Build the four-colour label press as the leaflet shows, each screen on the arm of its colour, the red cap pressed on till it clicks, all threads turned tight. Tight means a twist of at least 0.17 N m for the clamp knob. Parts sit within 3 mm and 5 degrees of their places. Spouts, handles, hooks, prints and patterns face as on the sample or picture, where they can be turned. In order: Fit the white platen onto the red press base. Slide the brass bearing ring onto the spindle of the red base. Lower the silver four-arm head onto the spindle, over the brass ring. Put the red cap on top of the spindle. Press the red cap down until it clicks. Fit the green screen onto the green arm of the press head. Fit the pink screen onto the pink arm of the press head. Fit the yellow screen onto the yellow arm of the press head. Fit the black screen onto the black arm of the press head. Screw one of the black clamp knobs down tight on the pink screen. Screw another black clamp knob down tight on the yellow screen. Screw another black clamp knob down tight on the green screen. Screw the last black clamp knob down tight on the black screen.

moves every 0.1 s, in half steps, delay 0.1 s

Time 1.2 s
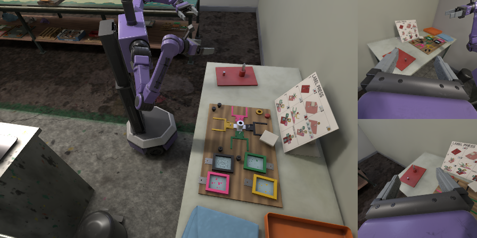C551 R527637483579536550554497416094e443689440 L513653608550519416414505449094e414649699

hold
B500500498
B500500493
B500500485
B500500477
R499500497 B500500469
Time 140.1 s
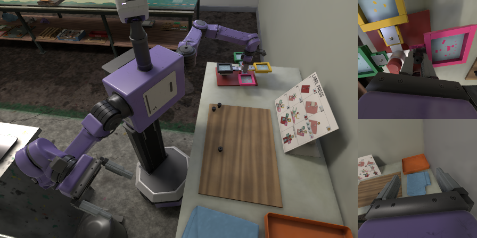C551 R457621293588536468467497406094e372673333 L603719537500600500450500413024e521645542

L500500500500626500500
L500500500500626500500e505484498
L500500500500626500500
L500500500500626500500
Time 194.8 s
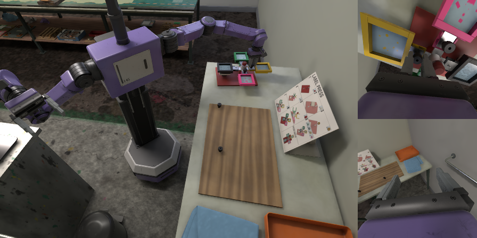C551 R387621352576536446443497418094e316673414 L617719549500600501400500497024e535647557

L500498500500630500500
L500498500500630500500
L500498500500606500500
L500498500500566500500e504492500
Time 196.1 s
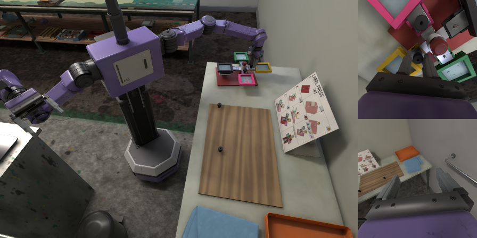C551 R387621352576536446443497418094e316673414 L617719549500600500443500582031e535646557

L500500500500434500500
L500500500500394500500
L500500500500376500500
L500500500500370500500
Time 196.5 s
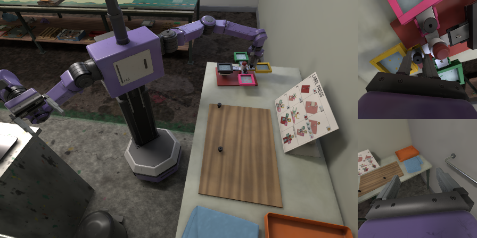C551 R387621352576536446443497418094e316673414 L617719549500600500420500560031e535646557

L500500500500370500500
L502500501500370500500
L500500500500370500500
L500500500500370500500
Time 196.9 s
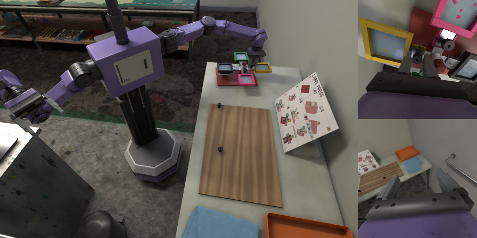C551 R387621352576536446443497418094e316673414 L617719549500600500401500485031e535647557

L500498500500370500500
L499500502500370500500
L500498500500370500500
L500500500500368500500
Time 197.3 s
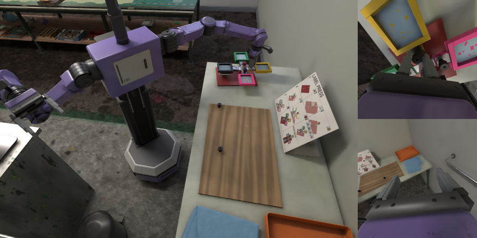C551 R387621352576536446443497418094e316673414 L617719549500600500441500419031e535648557

L500500500500368500500e499498502
L499500502500370500500
L499500502500370500500
L500500500500370500500
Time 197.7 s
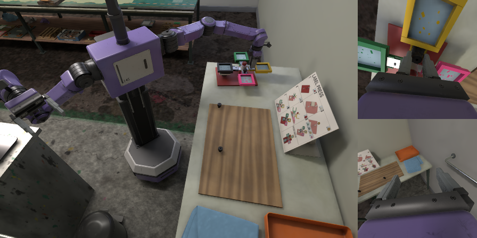C551 R387621352576536446443497418094e316673414 L617719549500600500516500401031e535648557

L500500500502370501500
L500500500502370501500
L500500500500370500500
L500500500500370500500e499496502
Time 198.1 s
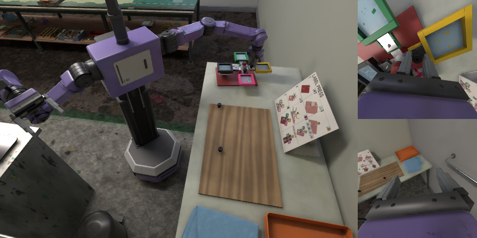C551 R387621352576536446443497418094e316673414 L617719549500600500582500442031e535648557

L498498499500370500500
L498498499500394500500
L498500499500434500500
hold
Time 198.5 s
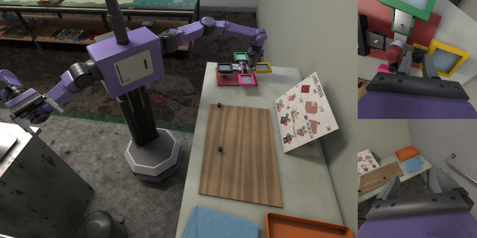C551 R387621352576536446443497418094e316673413 L617719549500600500599500514031e535648558

hold
L500500500500500500489
hold
hold
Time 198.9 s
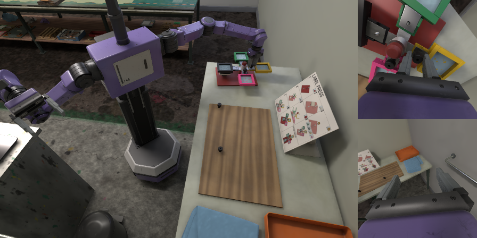C551 R387621352576536446443497418094e316673413 L617719549500600500596500526029e535648558

hold
L500498500500524500500
L500498500500566500494
L500498500500604500500
